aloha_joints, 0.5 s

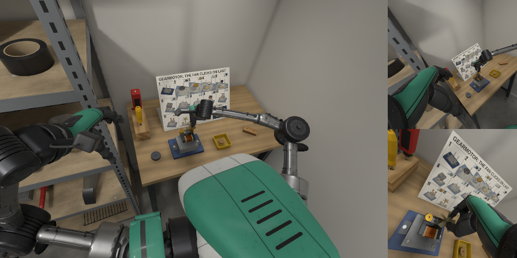R joints 120 30 -96 101 73 -81 76, 549 -33 156, -1 0 -100, 100 -5 -1, 2, tips 15 33 124, 16 56 126, 6 45 63, -10 43 56, -22 41 51. L joints 121 71 -29 112 115 -110 52, 277 253 458, 14 -37 -92, -96 17 -21, 90, tips 15 6 125, 21 -99 125, 4 -100 125, -12 -100 122, -28 -99 105. Torso joints 212. Base. Camera -21 163 850, 59 -22 -77, -22 -97 11
[2.108, 1.239, -0.500, 1.947, 1.999, -1.924, 0.911, 0.94, 0.015, 0.006, 0.125, 0.021, -0.099, 0.125, 0.004, -0.100, 0.125, -0.012, -0.100, 0.122, -0.028, -0.099, 0.105, 2.094, 0.521, -1.678, 1.763, 1.274, -1.413, 1.322, 0.02, 0.015, 0.033, 0.124, 0.016, 0.056, 0.126, 0.006, 0.045, 0.063, -0.010, 0.043, 0.056, -0.022, 0.041, 0.051, 0.212, 0.000, 0.000, 0.000]

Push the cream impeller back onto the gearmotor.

[2.108, 1.239, -0.501, 1.947, 1.999, -1.924, 0.911, 0.94, 0.015, 0.005, 0.125, 0.021, -0.099, 0.125, 0.004, -0.100, 0.125, -0.012, -0.099, 0.122, -0.028, -0.100, 0.105, 2.079, 0.488, -1.686, 1.793, 1.208, -1.397, 1.406, 0.00, 0.016, 0.046, 0.120, 0.018, 0.043, 0.121, 0.006, 0.044, 0.063, -0.010, 0.043, 0.056, -0.021, 0.041, 0.052, 0.212, 0.000, 0.000, 0.000]
